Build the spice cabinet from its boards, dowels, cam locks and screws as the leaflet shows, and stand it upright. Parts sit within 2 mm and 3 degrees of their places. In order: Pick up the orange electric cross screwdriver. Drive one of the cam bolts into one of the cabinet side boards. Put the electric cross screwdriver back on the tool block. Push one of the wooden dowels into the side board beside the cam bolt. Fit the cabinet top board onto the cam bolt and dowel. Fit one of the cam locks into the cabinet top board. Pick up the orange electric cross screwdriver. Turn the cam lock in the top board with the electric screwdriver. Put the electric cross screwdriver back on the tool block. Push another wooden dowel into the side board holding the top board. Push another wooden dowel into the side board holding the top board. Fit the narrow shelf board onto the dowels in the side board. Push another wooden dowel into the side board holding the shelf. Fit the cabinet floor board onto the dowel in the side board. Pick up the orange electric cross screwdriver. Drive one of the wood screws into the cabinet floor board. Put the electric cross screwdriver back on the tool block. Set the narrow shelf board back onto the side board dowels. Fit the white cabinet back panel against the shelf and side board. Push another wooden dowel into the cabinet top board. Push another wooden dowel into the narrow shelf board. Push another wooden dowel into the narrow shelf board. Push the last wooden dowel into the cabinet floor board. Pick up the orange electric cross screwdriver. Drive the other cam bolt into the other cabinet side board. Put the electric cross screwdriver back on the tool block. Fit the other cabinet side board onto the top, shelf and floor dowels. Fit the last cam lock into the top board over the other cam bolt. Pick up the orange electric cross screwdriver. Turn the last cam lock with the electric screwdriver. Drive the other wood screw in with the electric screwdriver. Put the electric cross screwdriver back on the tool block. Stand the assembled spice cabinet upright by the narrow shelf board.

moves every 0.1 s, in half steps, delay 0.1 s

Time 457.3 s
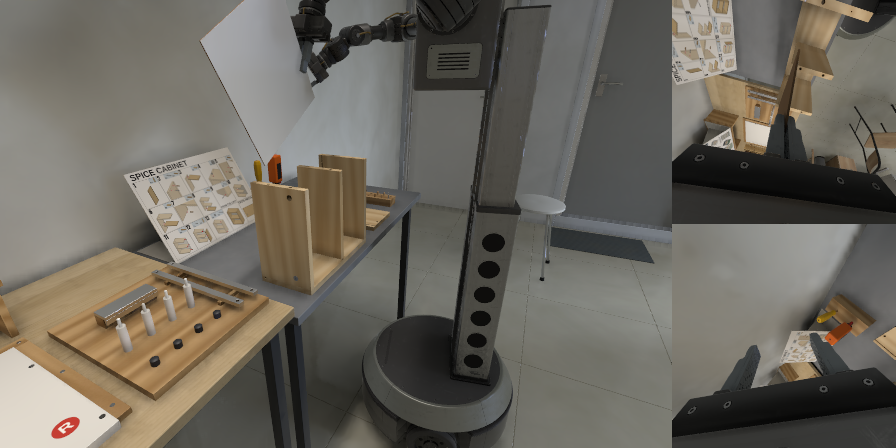C524 R460517636419557485556582510070e572467674 L480504501478593470588506454003e494403471

hold
L500498498498502498500
L498498502498500498500
L496500502
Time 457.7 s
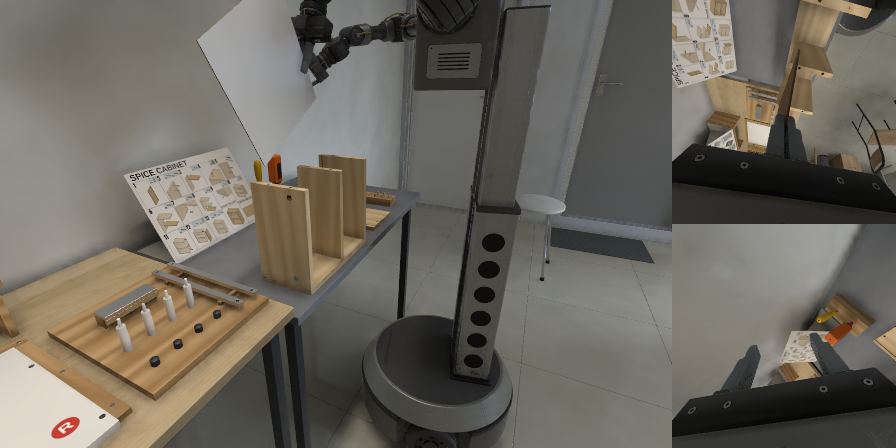C524 R460517636419557485556582510070e572467674 L481504501478593470587505451003e494403471

L494500504496498500500
L494498504
L494498502
L494498500498498500500
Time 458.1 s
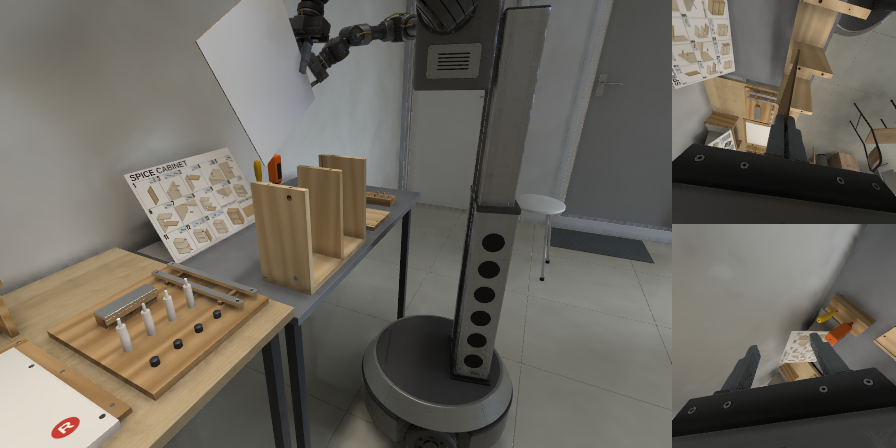C524 R460517636419557485556582510070e572467674 L480505502479593469588503452003e494404473

L494498502
L494498502496498500500
L496498502
L496498504
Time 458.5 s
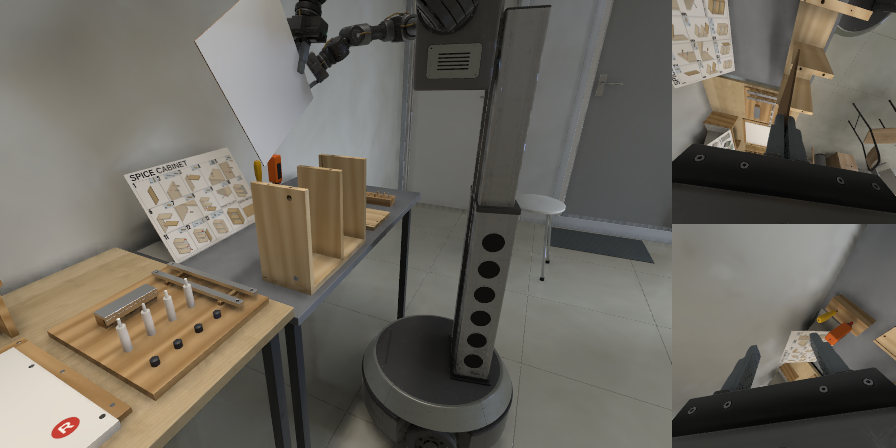C524 R460517636419557485556582511070e572467674 L478505503480593468588503453003e494405473

L496500504498500498500
L498504506
L500508506496502498500
L500506506
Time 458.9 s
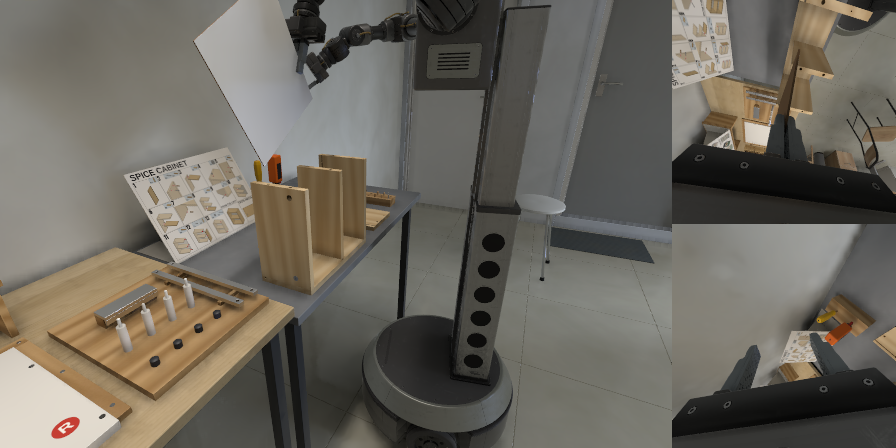C524 R460517636419557485556582510070e572467674 L477505504482593467588501453003e493406474

L500502502
hold
hold
L502488498
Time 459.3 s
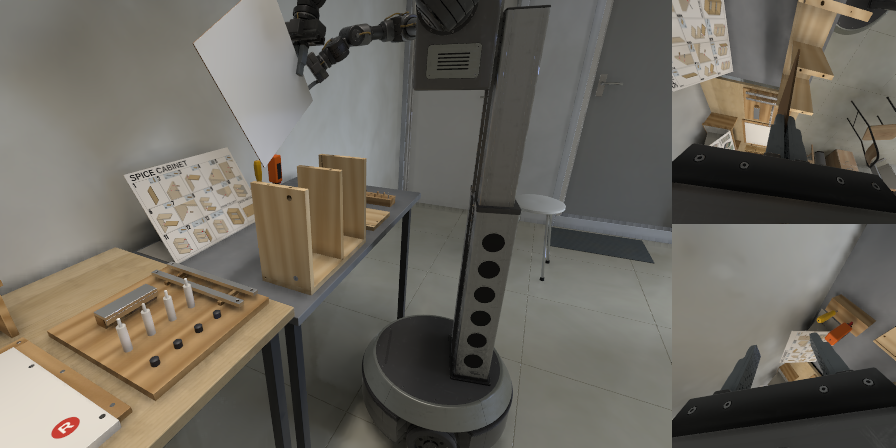C524 R460517636419557485556582510070e572467674 L477506505482593467588500452003e493406476

L500476500498500500500
L500470500
L502474500e518482495
L502482500e514486497
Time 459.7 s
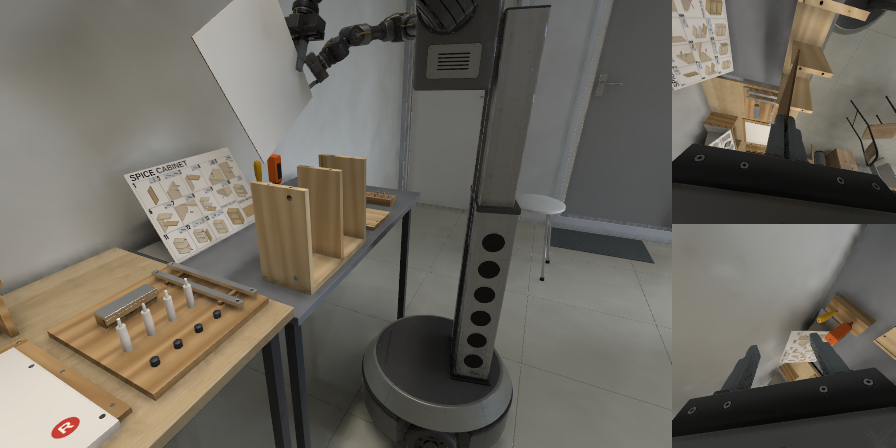C524 R460517636419557485556582510070e572467674 L477503504482593467588500452003e495404475

Le506494500
hold
hold
hold
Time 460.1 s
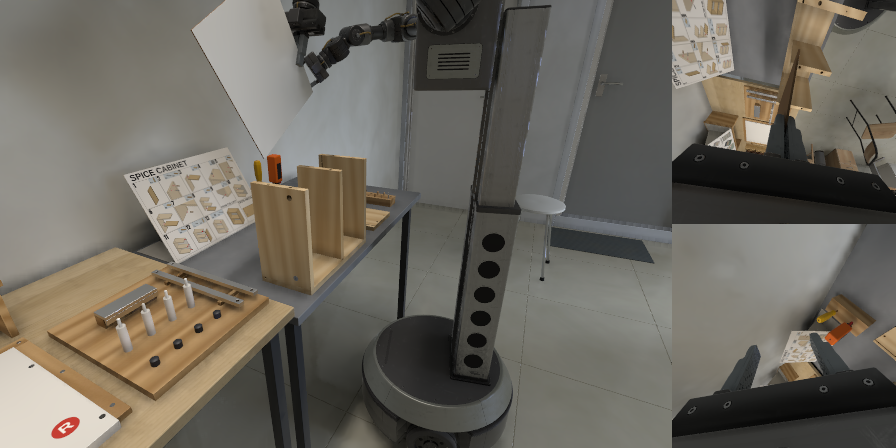C524 R460517636419557485556582510070e572467674 L478500505482593467588500452003e496403474

hold
L508496505512500495500
L515494511525500490500
L517492509533500487500
